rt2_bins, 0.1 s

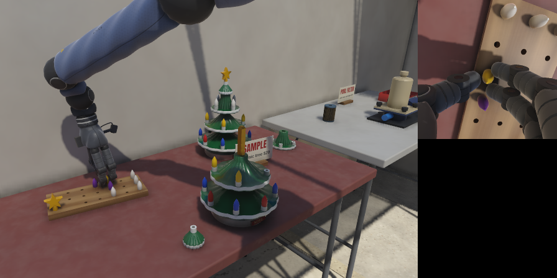R 921 -516 780, -18 1 -98, -82 54 16, 9, tips 0 -20 176, 15 14 178, -15 9 178. Base. Camera 337 239 1268, 28 -89 -37, -95 -30 0

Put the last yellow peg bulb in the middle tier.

0 128 128 128 128 128 128 254 128 130 127 128 126 128 128 126 127 128 128 128
